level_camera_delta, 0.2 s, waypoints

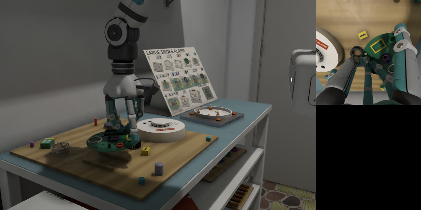R -91 246 757, 0 100 0, -100 0 -6, 1, tips 0 -8 146, 94 -31 143, 5 7 146, -6 7 147, -96 -31 142. Base. Camera 326, 0 23 97, 100 0 0

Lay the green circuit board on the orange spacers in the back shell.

R531488544500500500511t500524482i501500500m486480482r515481483l502501501 B500500500
